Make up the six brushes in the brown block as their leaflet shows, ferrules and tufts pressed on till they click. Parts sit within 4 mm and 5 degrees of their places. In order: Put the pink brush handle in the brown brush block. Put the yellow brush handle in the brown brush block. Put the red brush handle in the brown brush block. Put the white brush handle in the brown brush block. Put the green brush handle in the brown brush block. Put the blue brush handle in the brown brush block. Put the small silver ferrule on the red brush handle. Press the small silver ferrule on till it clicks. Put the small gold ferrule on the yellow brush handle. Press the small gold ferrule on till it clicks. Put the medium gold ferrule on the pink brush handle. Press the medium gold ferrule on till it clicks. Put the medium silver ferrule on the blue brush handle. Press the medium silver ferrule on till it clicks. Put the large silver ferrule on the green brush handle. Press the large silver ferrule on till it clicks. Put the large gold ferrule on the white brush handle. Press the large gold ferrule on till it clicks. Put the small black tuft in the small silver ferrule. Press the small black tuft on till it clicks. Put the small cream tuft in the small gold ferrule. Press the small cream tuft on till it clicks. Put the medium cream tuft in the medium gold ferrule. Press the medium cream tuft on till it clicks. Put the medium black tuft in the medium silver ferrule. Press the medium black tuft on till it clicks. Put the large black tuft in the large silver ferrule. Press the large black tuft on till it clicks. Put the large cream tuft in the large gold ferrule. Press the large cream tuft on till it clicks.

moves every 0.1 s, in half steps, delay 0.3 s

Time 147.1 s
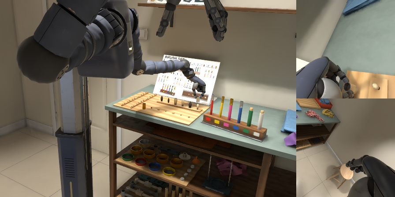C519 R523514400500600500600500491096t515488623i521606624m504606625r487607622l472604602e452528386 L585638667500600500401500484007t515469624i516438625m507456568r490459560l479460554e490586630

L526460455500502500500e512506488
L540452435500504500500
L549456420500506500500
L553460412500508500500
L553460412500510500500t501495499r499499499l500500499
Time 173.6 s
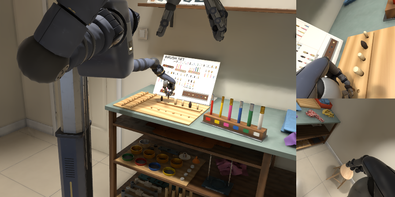C519 R523514400500600500600500491096t515488623i521606624m504606625r487607622l472604602e452528386 L540640679500600500401500485000t515465624i516444626m506456568r490460560l479460555e456586627

L533458463
L548450444500504500500
L558452432500508500500
L564454428500510498500
L564456428498510498500
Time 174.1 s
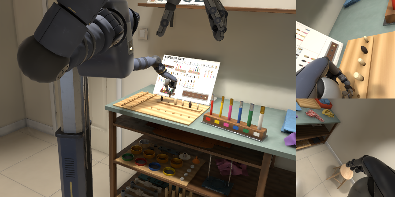C519 R523514400500600500600500491096t515488623i521606624m504606625r487607622l472604602e452528386 L543635676500600500401500485001t515466624i516444626m506456566r490459559l479459553e456586627

L564460428498512498500
L564460428500512498500
L563460426500512498500
L565460426498512498500
L565462426498512498500
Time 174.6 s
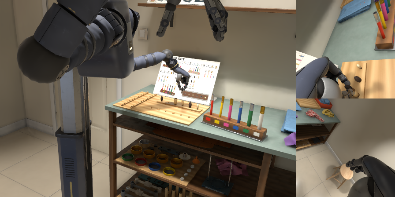C519 R523514400500600500600500491096t515488623i521606624m504606625r487607622l472604602e452528386 L560623657501600500400501494001t515466624i516444626m506456566r490459559l479459553e463587628

L565462426500512498500e564504498
L565464426498512498500
L563464426498512498500
L560470432500510498500
L554476438500508498500
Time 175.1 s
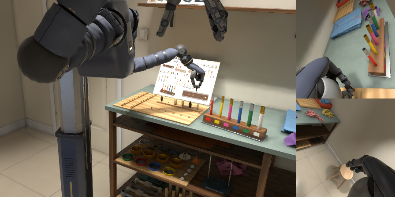C519 R523514400500600500600500491096t515488623i521606624m504606625r487607622l472604602e452528386 L578612637502600499400502505001t515466624i516444626m506456566r490459559l479459553e477588629

L544490450
L531502463498502498500
L515504481
hold
L500500500
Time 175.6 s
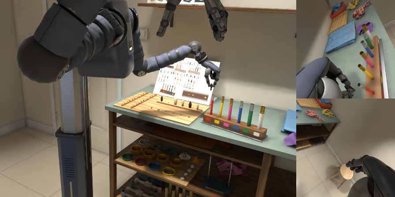C519 R523514400500600500600500491096t515488623i521606624m504606625r487607622l472604602e452528386 L593605619503600499401504513001t515466624i516444626m506456566r490459559l479459553e494587627

hold
L500502500
L498510500
L498518500
L498520502t502493498r499499500
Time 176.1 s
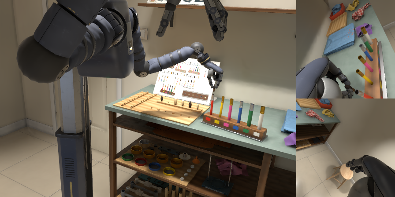C519 R523514400500600500600500491096t515488623i521606624m504606625r487607622l472604602e452528386 L595606617504600498401504514001t515466624i516444626m506456566r490459559l479459553e496588626

L500516502
L500512500
L500512498
L500516500
L500516500
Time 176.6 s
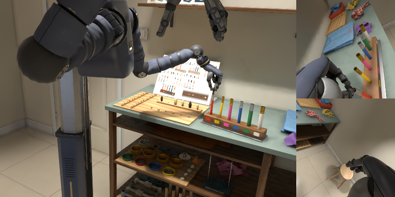C519 R523514400500600500600500491096t515488623i521606624m504606625r487607622l472604602e452528386 L595610617504600498401504514001t516466624i516444626m506456566r490459559l479459553e495589625

L500510500
hold
hold
Lt500497499i501504499
Lt500500501i500501500
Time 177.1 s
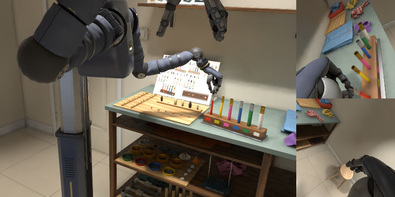C519 R523514400500600500600500491096t515488623i521606624m504606625r487607622l472604602e452528386 L595613617504600498401505514000t516466624i516444626m506456566r490459559l479459553e494589624

L498502500t500501500i500499500
L496502500t500503500i499497500
L496502498t500504499i499496499
L494502498t500508500i499490499m500500502r500500502l500501501
L494502496500500498500t499514500i499483499m500500505r500501504
L494500496t499510500i499486500m500500505r500501505l500501502
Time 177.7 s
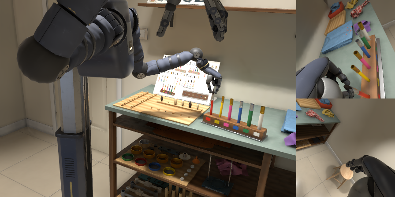C519 R523514400500600500600500491096t515488623i521606624m504606625r487607622l472604602e452528386 L595613616504600498401504514004t516468625i516442626m506456566r490459559l479459553e493589624

L492502496502500500500t500505500i500493500m500500505r500501503
L490504496502500500500m500500502r500500502l500500502
L488504494m500500502r500500502
L488504494l501500502
L492506496
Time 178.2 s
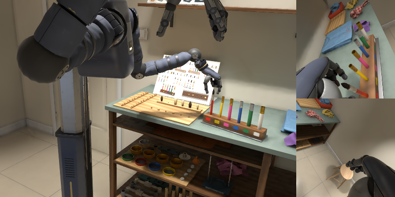C519 R523514400500600500600500491096t515488623i521606624m504606625r487607622l472604602e452528386 L593614615505600499401505514025t515481624i515426625m506457573r490460564l478460556e491590624

L498510500l500500502
L500516500l500500502
L500520500
L496528500m500500502
L496534500500500502500
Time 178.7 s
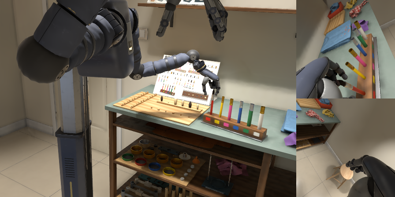C519 R523514400500600500600500491096t515488623i521606624m504606625r487607622l472604602e452528386 L591616615505600499401505514024t515481625i515426625m507457573r490460566l478461558e489591623

L496534502m499499504
Lm499499504
L498532502
Lm500499505
Lm500499506
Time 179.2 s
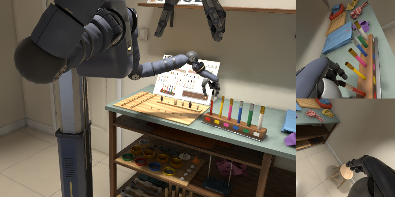C519 R522515400500600501600500491096t515488623i521606624m504606625r487607622l472604602e452528386 L591617615508600500401508514024t515481625i515426625m506457570r490460566l478461559e487591623

L496530500
L496518500m500499507
L496506502m500499508
L498496502m500500507e506500500
L500488502m500500506
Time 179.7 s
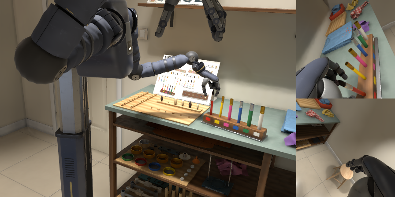C519 R522515400500600500600500491096t515488623i521606624m504606625r487607622l472604602e452528386 L591617614508600500401508514025t515481625i515426625m506456570r490460566l478461559e487592623

L502478502500500508500
L504464504502500512500m500500501
L506450502m500501498
L506444508t500495500i500504500m500501495
L497474534i500505500
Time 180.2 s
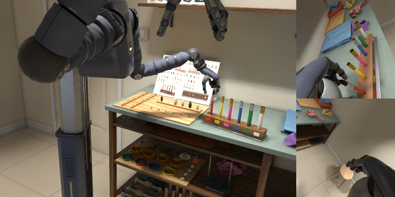C519 R523514400500600500600500491096t515488623i521606624m504606625r487607622l472604602e452528386 L591613615503600500401503514025t515481625i515426625m506456580r490460566l478461559e489591624

L488512562500496500500t500495500i500505500m500500497
L483542575498490500500t500499500i500502500
L481556577500484500500t500494499i501506499m500500498r500500498l501500499
L481562577500482500500t500499500i500502500m500499500r501500500l501500500
L483564575500480500500t500495499i500506499m500500498r500500499l500500499
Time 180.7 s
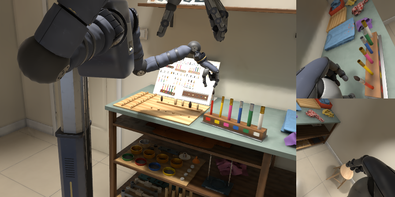C519 R523514400500600500600500491096t515488623i521606624m504606625r487607622l472604602e452528386 L589609626500600500401500510017t516475625i515431626m506457574r490460566l478461559e490587629

L484566573500480500500t499500500i499500500m500500501r500500501l500500501
L484568569502482500500i499499500
L486568559502484500500
L490564546502486500500
L493554528502490500500e501512484
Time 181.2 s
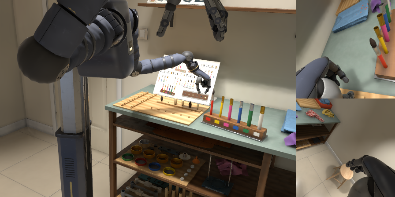C519 R523514400500600500600500491096t515488623i521606624m504606625r487607622l472604602e452528386 L585625645500600499400500494011t515472624i515435625m506457573r490460566l479461559e484588628

L496542514e503510484
L498524504500498500500t500501500
L500508502
hold
hold
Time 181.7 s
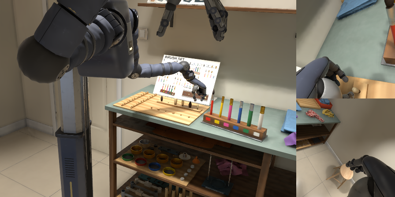C519 R523514400500600500600500491096t515488623i521606624m504606625r487607622l472604602e452528386 L583639654500600500401500485012t515472624i515434625m506457574r490460566l479461560e484590625

L498518500t500497500i500502500
L498534500i501504499m500500499r500500499l500500499
L500540500i500502500m499500500r499500500l500501500
L500534500t500498500i500503500r500500499l500500499
L498526500t500500501i499500500m500500501r500500501l501500500
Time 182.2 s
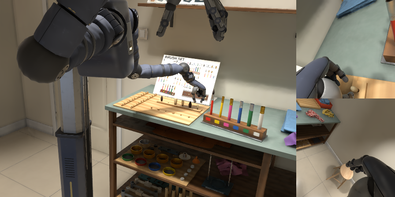C519 R523514400500600500600500491096t515488623i521606624m504606625r487607622l472604602e452528386 L582642654500600500401500485011t515472624i515434625m506457574r490460566l479461560e484591625

L500514500t500497499i500503499m501500500r500500499
L500506500t500501500i500499500r500500501
Lt500501500
hold
Lt500497500i500502500m499500500
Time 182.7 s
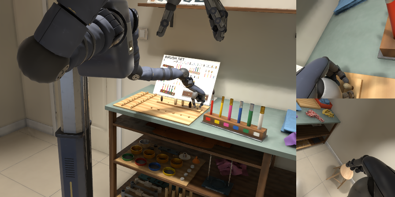C519 R523514400500600500600500491096t515488623i521606624m504606625r487607622l472604602e452528386 L582649654500600500401500485008t515469624i515437625m507457574r490460566l479461559e485592623

Lt500495500i500503500
Li500503500
Lt500496500i500503500
Lt500496500i500504500
Lt500496500
Lt500499499i500501499
Lt501495498i501504498m500500498r500500498l500500498
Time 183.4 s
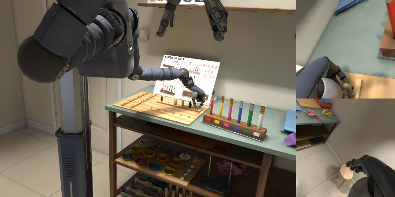C519 R523514400500600500600500491096t515488623i521606624m504606625r487607622l472604602e452528386 L582649654500600500401500485002t515465624i516439625m506457574r490460566l479461559e485592623

L500498500m500500497r500500497
L500488500r500500497l500500497
L500476500i500504499m500500497r500500497
L500458500m500500497r500500497l500500498
L500448500m500500497l500499498
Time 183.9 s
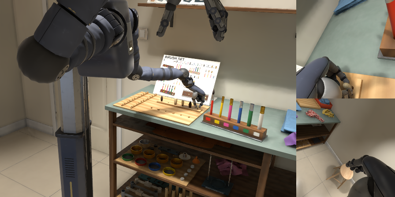C519 R523514400500600500600500491096t515488623i521606624m504606625r487607622l472604602e452528386 L582649654500600500401500485000t515464624i516441625m506457572r490460565l479461558e485592623

L500464500
L500488500m500499498r500499498l500499498
hold
L500500500
L500494498
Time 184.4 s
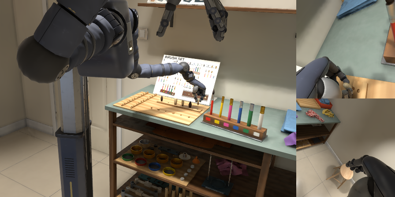C519 R523514400500600500600500491096t515488623i521606624m504606625r487607622l472604602e452528386 L582640654500600500401500485000t515464624i516441625m506456568r490460561l478460555e484590625

L504468492
L509442482500502500500
L519426463500506500500
L528424443500512500500
L534428431500514500500
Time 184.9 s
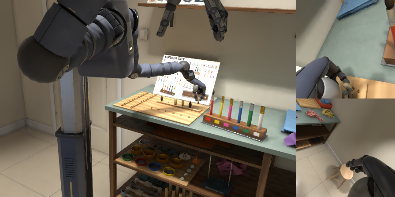C519 R523514400500600500600500491096t515488623i521606624m504606625r487607622l472604602e452528386 L583635652500600500401500485001t515464624i516441625m506455567r490459559l478459553e484589626

L536434427498516500500
L537438425498516500500
L539442421498516498500
L541446419500518498500
L541452417500516500500e557496480
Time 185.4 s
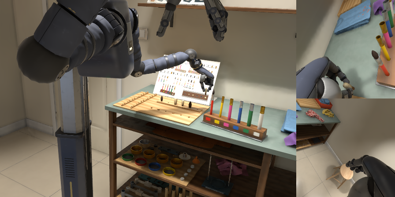C519 R523514400500600500600500491096t515488623i521606624m504606625r487607622l472604602e452528386 L590617638500600500400500495001t515464624i516441625m506455567r490459559l478459553e490588627

L539462421498514500500e555498474
L536480429498512500500
L524506449
L513526472500504498500
L506520488
